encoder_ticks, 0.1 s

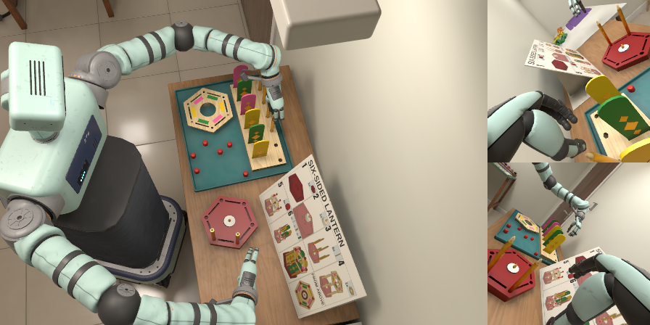R joints 100 47 -127 57 -141 -73 -87, 584 -160 200, -3 32 -95, 7 94 32, 81, tips 13 -10 103, 18 89 104, 3 90 105. L joints 44 63 -24 80 115 -83 -13, 555 346 189, 1 -1 -100, -64 77 -1, 23, tips 12 -21 105, 20 -57 106, 5 -57 105. Torso joints 270. Base. Camera 601 -368 1439, -7 38 -92, 97 23 2
3190,2581,598,2699,438,1218,1059,81,13,-10,103,18,89,104,3,90,105,2552,2760,1778,2963,3354,1101,1897,23,12,-21,105,20,-57,106,5,-57,105,270,0,0,2048

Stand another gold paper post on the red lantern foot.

3190,2581,598,2699,438,1218,1060,81,13,-10,103,18,89,104,3,90,105,2547,2757,1784,2919,3361,1095,1854,23,12,-21,105,20,-57,106,5,-57,106,270,0,0,2048
